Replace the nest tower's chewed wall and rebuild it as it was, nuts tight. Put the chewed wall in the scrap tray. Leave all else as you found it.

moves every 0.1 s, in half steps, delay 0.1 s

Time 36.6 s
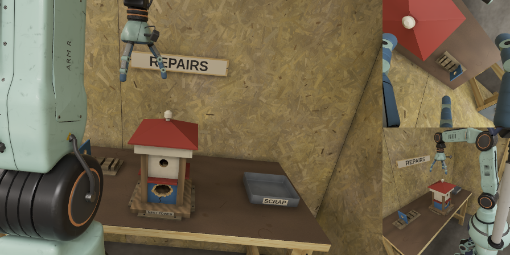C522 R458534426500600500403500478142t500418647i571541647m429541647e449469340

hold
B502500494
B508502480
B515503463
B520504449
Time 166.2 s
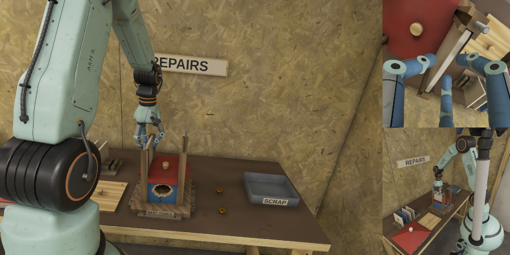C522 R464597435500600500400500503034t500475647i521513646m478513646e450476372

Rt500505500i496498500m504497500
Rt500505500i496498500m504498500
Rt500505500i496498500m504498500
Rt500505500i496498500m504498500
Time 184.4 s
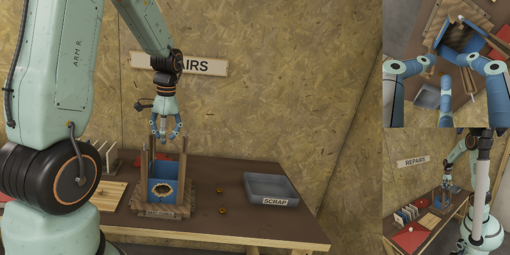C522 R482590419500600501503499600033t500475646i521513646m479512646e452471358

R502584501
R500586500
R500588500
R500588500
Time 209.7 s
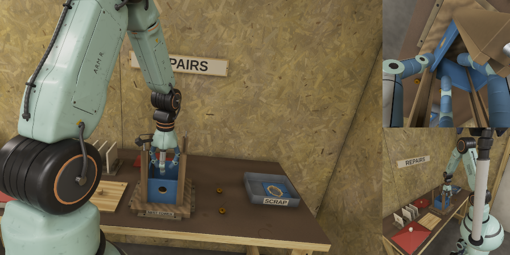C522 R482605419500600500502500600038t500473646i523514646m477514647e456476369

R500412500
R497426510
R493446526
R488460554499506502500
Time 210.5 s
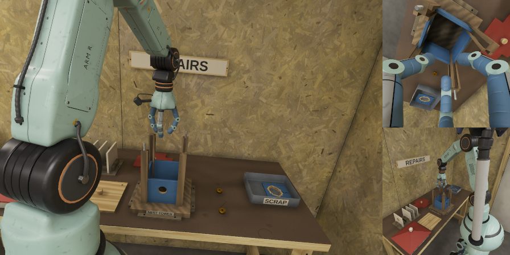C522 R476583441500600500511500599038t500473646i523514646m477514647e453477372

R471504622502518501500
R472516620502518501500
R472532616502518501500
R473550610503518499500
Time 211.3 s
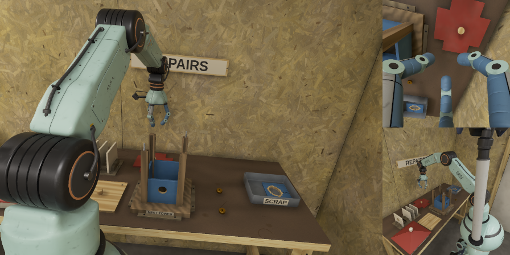C522 R464604489500600498539502592038t500473646i523514646m477514647e453512409

R492622538504518500500
R495624527503516499500
R498624517502516501500
R500606509502512501500
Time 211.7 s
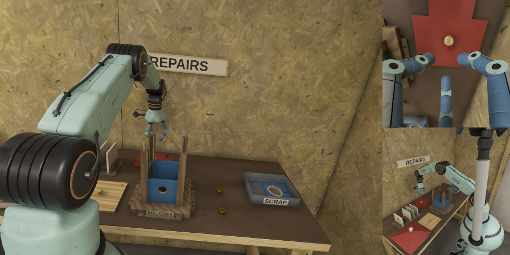C522 R462627496500600499549501587038t500473646i523514646m477514647e453531418

R501578503
R503542499
R501518498
hold
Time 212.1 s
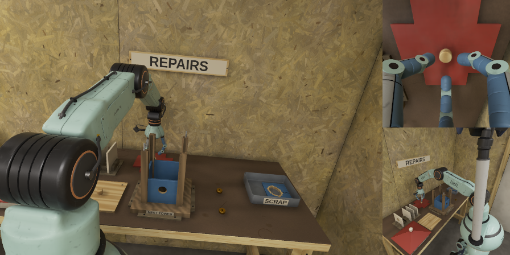C522 R462641496500600500553500585038t500473646i523514646m477514647e454538420

R500500500
hold
R503506499
R502518496
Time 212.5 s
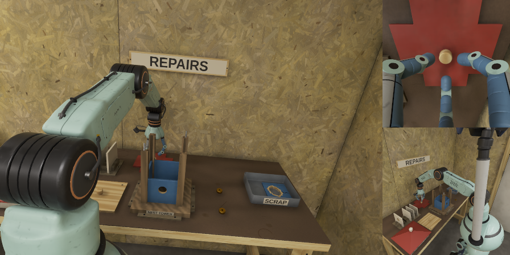C522 R462642496500600500553500585038t500473646i523514646m477514647e454539420

R501526498
R500532500
R500530500
R500522500503500499500
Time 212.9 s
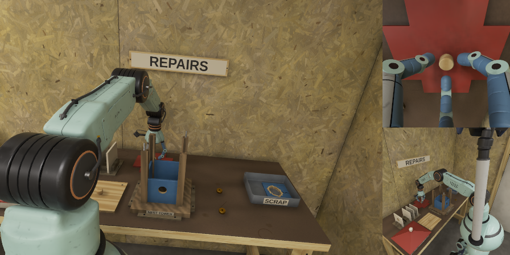C522 R462648496500600500553500585038t500473646i523514646m477514647e454543421

R500514500
hold
hold
hold
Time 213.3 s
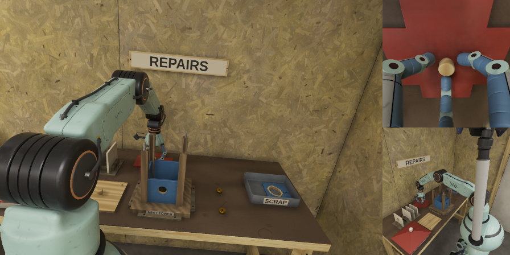C522 R462650496500600501553499585038t500473646i523514646m477514647e454543421

Rt500505500i496498500m504497500
hold
Rt500505500i496498500m504497500
Rt500505500i496498500m505498500
Rt500505500i496498500m505498500
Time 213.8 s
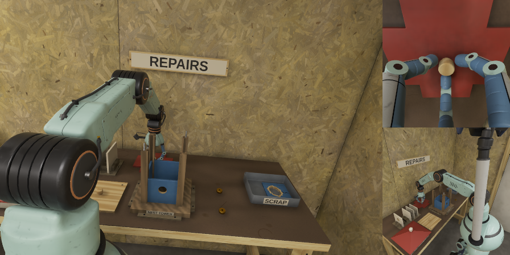C522 R462650496500600501553499585027t500479646i519511646m481510647e454543421

Rt500505500i496497500m505498500
Rt500505500i496497500m505497500
Rt500501500i500499500m501499500
Rt500506497i492495496m508495496
Rt500512494i484491491m515491491
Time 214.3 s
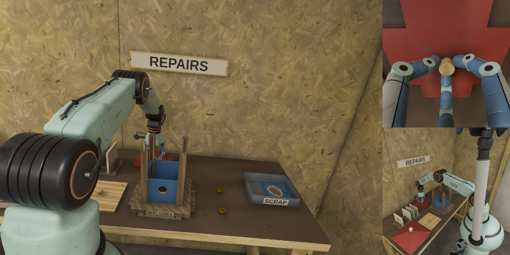C522 R462650496500600501553499585020t500482647i517510647m485509647e454543421

Rt500516491i479488487m520488487
Ri480488488
R500488500
R500468500
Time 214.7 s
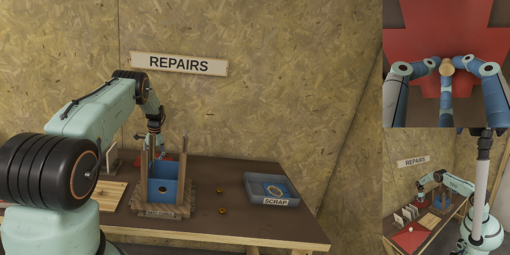C522 R462649496500600501553499585018t500484646i515509646m486508646e454543421

R500440500
R501410498
R501388494
R502382492
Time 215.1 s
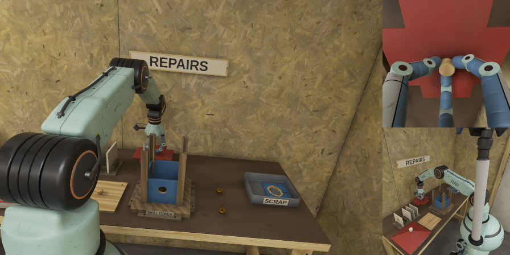C522 R462631496500600501553499585018t500484646i515509646m486508646e453529417

R504382488
R506382485
R507384479
R508384471
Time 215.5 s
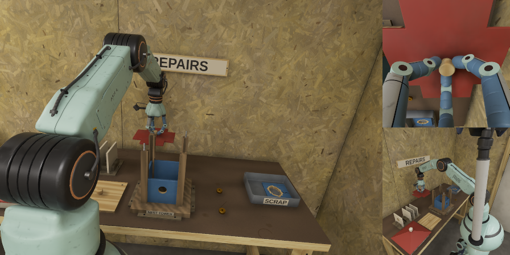C522 R464602491500600501553499585018t500484646i515509646m486508646e453513410

R513388462
R516394452
R521404437
R525418421
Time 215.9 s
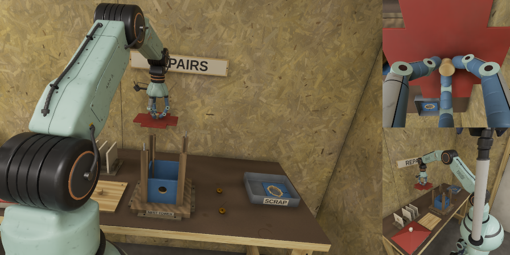C522 R467582482500600501553499585018t500484646i515509646m486508646e454496398

R531438406
R534462394
R536488390
R537506389
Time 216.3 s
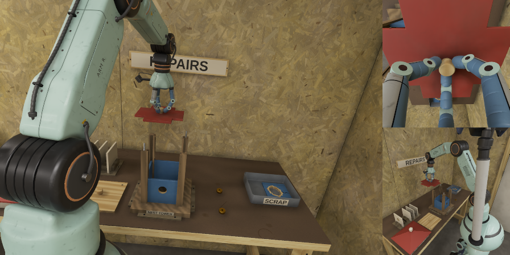C522 R474573459500600502553498585018t500484646i515509646m486508646e454481379

R536520390
R532532398
R526538419
R517540450
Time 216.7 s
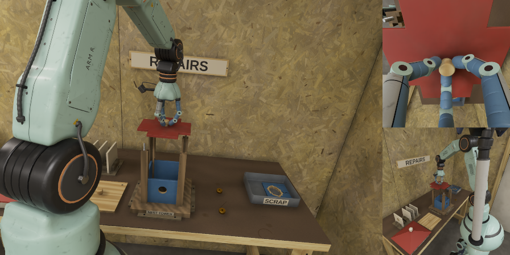C522 R481579437500600502553499585018t500484646i515509646m486508646e454474366

R508540475
R504538493
R500526500498500499500
R499512502
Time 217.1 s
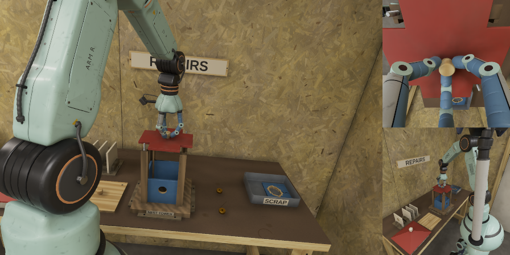C522 R483587434500600501553499585018t500484646i515509646m486508646e455475368

hold
R500498500
hold
Rt500514493i481488488m520490488
hold
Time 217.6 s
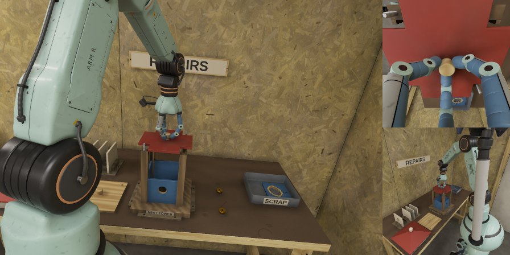C522 R482588434501600500553499585018t500484646i515509646m486508646e455475368

R500502500500502500500
R498504499
R498506499
R500508500
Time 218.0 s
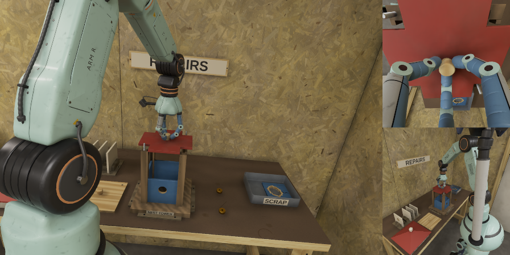C522 R482588434501600500553499585018t500484646i516509646m486509646e455475368

R500510500
R500508500
R500508500
R500508500
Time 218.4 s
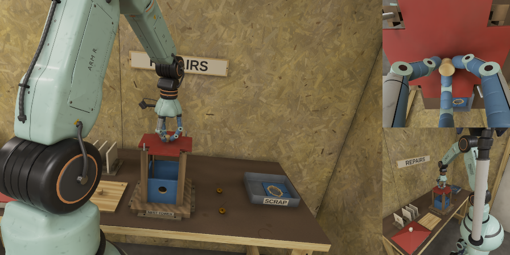C522 R482590434501600500553499585018t500484646i515509646m486509646e455476369

R500506500
hold
hold
hold
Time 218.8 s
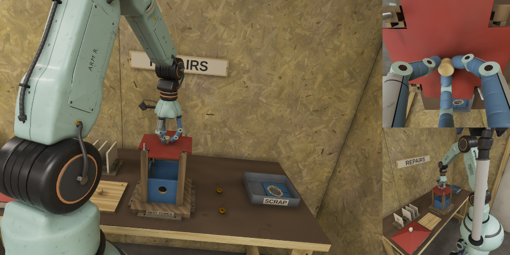C522 R482591434501600501553499585018t500483646i515508646m486508646e455476370

R500492500
R500486500
R501482498
R500484500
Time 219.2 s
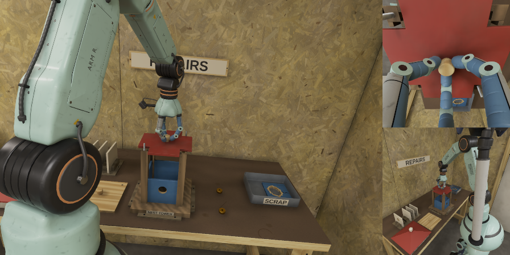C522 R482589434501600500553499585018t500483646i515509646m486508646e455475368

R500490500
hold
R500498500
hold
Ri481490489m519489489
R499500502497502501500
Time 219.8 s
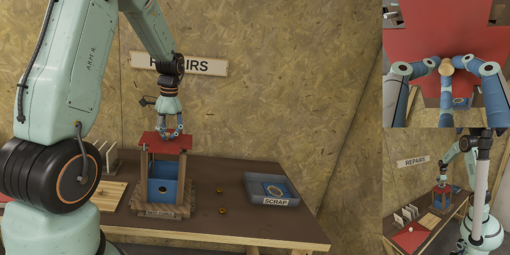C522 R482587434501600500553499585018t500483646i515509646m486508646e455475368

R501504503493504501500
R501508503
R500510500
R499510497
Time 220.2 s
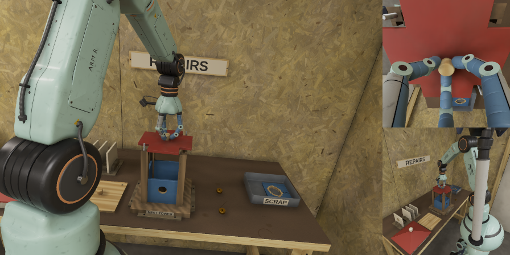C522 R482589435500600497555502584018t500483646i515509646m486508646e455476370

R499510497
R500508500
R501508503
hold
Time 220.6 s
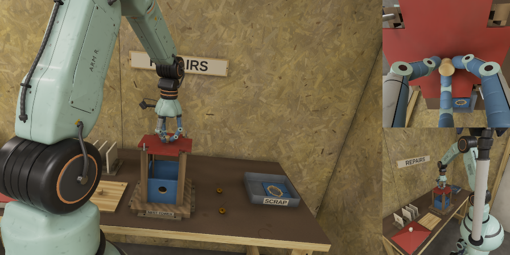C522 R482591434500600497555502584018t500484646i515509646m486508646e456477371

R500502500
hold
hold
R500518500
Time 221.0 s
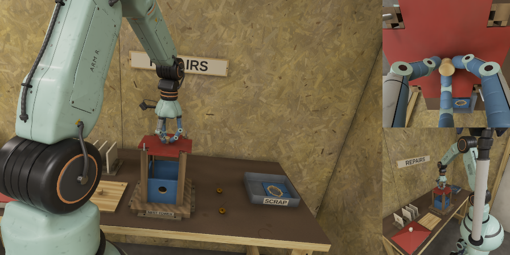C522 R482591434500600497555502584018t500484646i515509646m486508646e456477371

R500538500
R500552500
R500558500
R498562499
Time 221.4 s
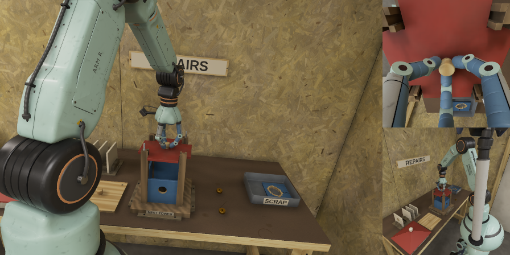C522 R482600434500600497555502584018t500484646i515509646m486508646e458480377

R500560500
R500558500
R500554500
R500538500
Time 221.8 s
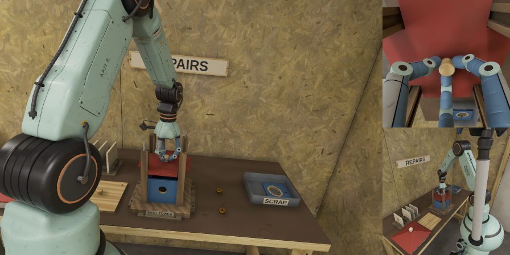C522 R482614434500600497555502584018t500484646i515509646m486508646e461486384

R499524497
hold
R500502500
hold
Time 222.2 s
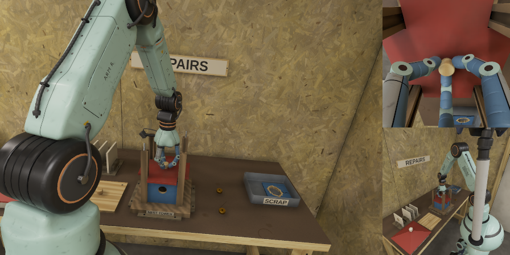C522 R482618434500600497555502584018t500483646i515509646m486508646e461487386

hold
Rt500511495i485491492m515492491
Rt500504499i495497498m505497498
Rt500499500i501501500m499500500
Rt500497500i502502500m497502500
Rt500495500i504502500m496502500
Rt500493500i506503500m493504500
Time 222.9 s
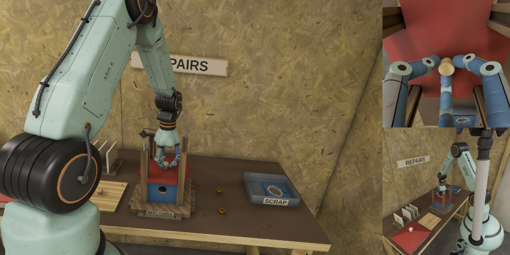C522 R482618434500600497555502584023t500481647i518510646m484509647e461487386

Rt500495500i504502500m495503500
Rt500498500i502501500
R500496500
R500478500
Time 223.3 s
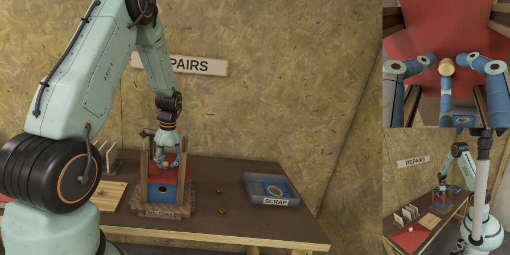C522 R482618434500600497555502584034t500475647i522512646m479512647e461487386

R500454500
R500432500
R499418497
R501412498
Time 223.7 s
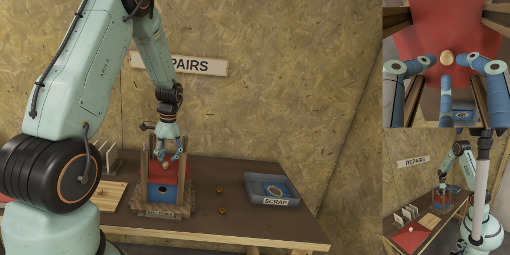C522 R482604434500600498555502584034t500475647i522512646m478513647e458481378

R500412500
R496418503
R486430509499504502500
R458450530500514500500
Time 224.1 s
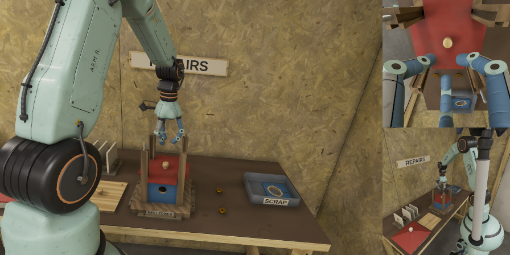C522 R481586435500600498556502583034t500475647i522512646m478513647e455475369

R429470551500524500500
R406486564500532500500
R399500570500538500500
R396510570503540499500
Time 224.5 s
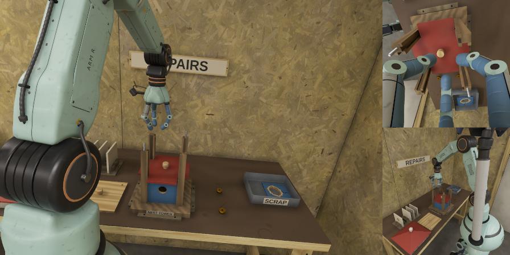C522 R465582446500600497571502571034t500475647i522512646m478513647e450478374

R396518570503540499500
R399526570502540501500
R400534568504540502500
R405546566504540502500
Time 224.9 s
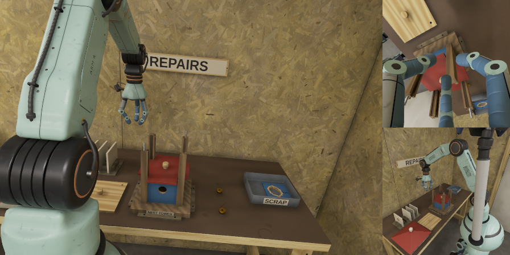C522 R442586461501600498589500546034t500475647i522512646m478513647e443485386

R409558563502540501500
R417576556502540501500
R430592549504540502500
R449602537504536500500
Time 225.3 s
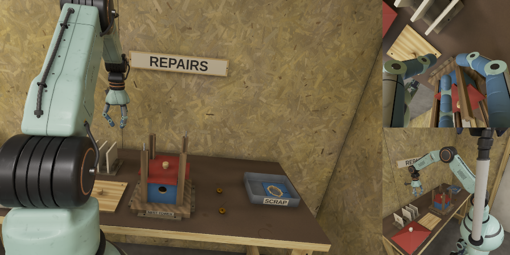C522 R423600474501600498599500517034t500475647i522512646m478513647e434499400

R468606524504532500500
R485588512504522502500
R496560503502510501500
R502532501
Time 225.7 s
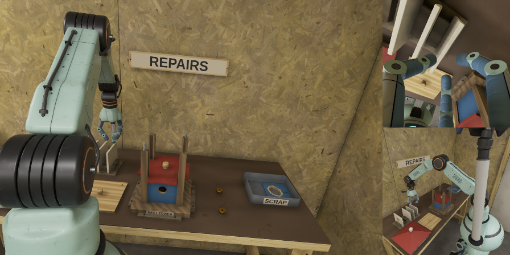C522 R417621478500600500600500496034t500475647i522512646m478513647e431510408

hold
hold
R501500498
R501502498
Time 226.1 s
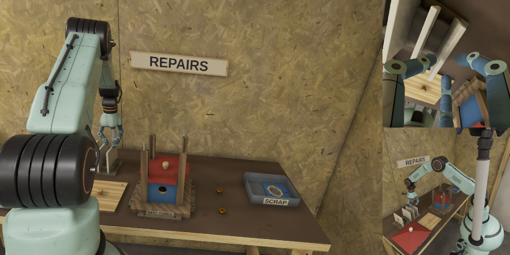C522 R417622478500600500600500496034t500475647i522512646m478513647e431510408

R500514500
R502528501501500503500
R502534501
R501530498
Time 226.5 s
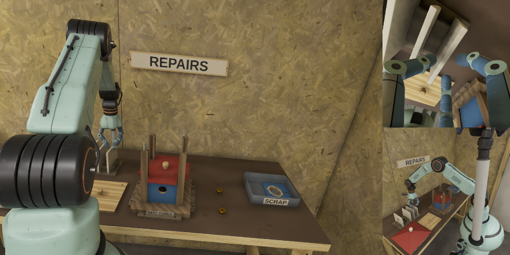C522 R417627478499600500600501496034t500475647i522512646m478513647e431513409

R500518500
hold
R500500500
hold
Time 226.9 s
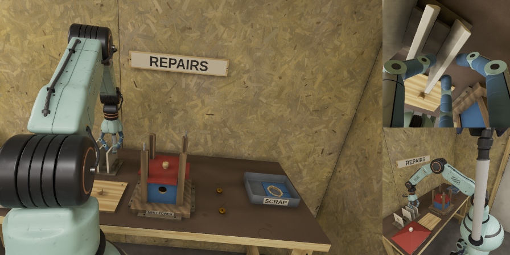C522 R417630478499600501600501496034t500475647i522512646m478513647e431514410

Rt500505500i496498500m504498500
hold
Rt500505500m504498500
Rt500505500i496498500m504497500
Rt500505500i496498500m504497500
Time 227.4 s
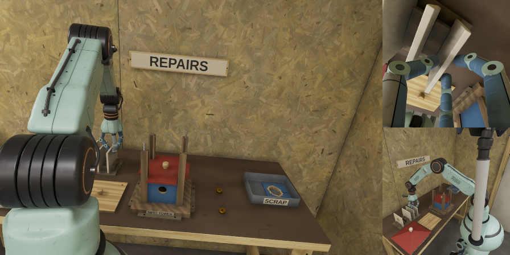C522 R417630478499600501600501496023t500482647i518510646m483510647e431514410

Rt500505500i496498500m504497500
Rt500505500i496498500m505498500
Rt500503500i496498500m505497500
Rt500500499i496497500m500500499
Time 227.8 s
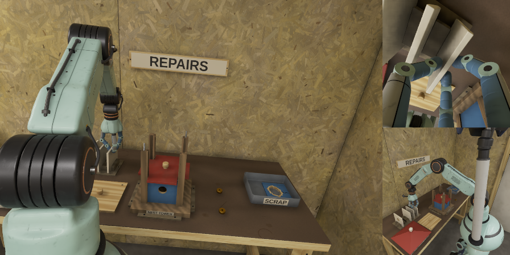C522 R417630478499600501600501496014t500486647i514509647m487508647e431514410

Rt500499499i496497500m499500499
Ri495496499
Rt500501499i499499499m500499499
Rt500508497i493495495m508495496
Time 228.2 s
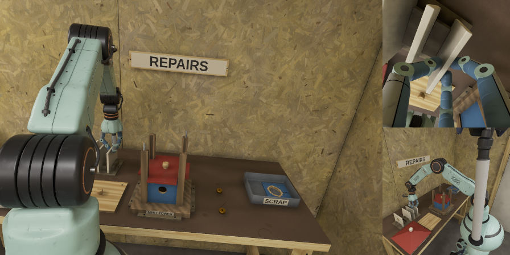C522 R417630478499600501600501496013t500484647i510507647m487508646e431514410

Rt500514494i487491491m515491492
R500496500t500517491i483488488m518489489
R500476500i487488490m513489491
R500454500t500517491m510490492
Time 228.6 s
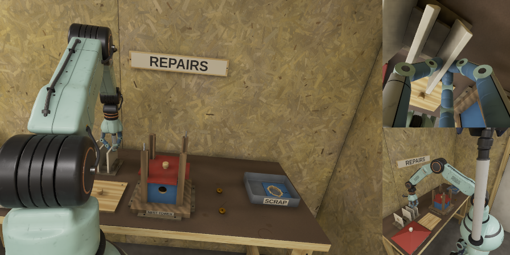C522 R417629478499600501600501496004t500486646i506506644m494506643e431513409

R500432500t500516491
R501416498i489488491m510489493
R501408498
R501406498
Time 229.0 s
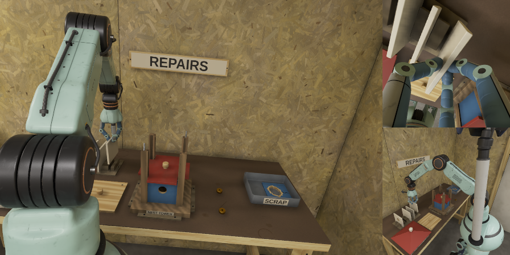C522 R417610478499600501600501496004t500486646i506506644m494506644e432504404

R508396493498500499500
R520386483496500500500t500516492i486489490m513490491
R538388470
R551398457496500503500
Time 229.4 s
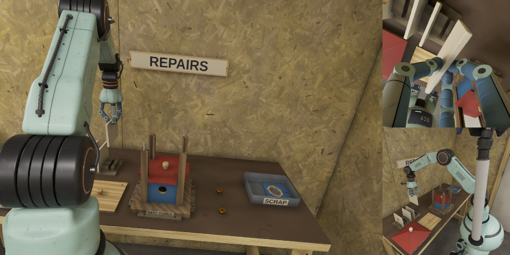C522 R420589475499600500600501496004t500486646i506506644m494506644e436493394

R564412445
R575428437496500500500
R585440431495500502500
R589450427495500502500
